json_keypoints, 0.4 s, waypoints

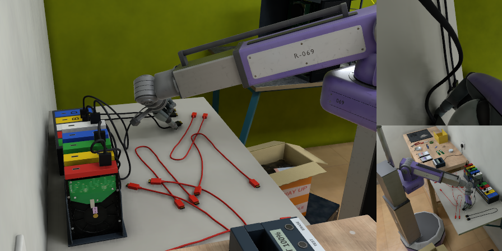R 295 -526 13, -61 17 -77, -21 -98 -4, 1, tips 15 34 122, 15 68 123, 7 32 70, -8 29 64, -17 31 57. Base. Camera 971 518 604, -52 -74 -43, -82 57 2
{"arm": {"points": [368.2, -546.0, 105.8, 296.7, -516.0, 13.6, 292.4, -536.2, 12.8], "thumb": [15.2, 34.2, 121.6], "index": [15.2, 67.7, 122.9], "middle": [7.2, 32.3, 70.1], "ring": [-7.6, 28.7, 64.1], "little": [-16.8, 30.6, 56.5]}, "base": [0.0, 0.0, 0.000]}

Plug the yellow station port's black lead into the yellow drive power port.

{"arm": {"points": [383.8, -548.5, 85.6, 296.6, -515.9, 9.2, 292.3, -535.4, 8.4], "thumb": [17.3, 51.7, 114.8], "index": [18.0, 49.6, 118.9], "middle": [6.9, 32.4, 70.7], "ring": [-7.9, 28.9, 63.4], "little": [-16.7, 31.0, 57.5]}, "base": [0.0, -0.1, 0.000]}
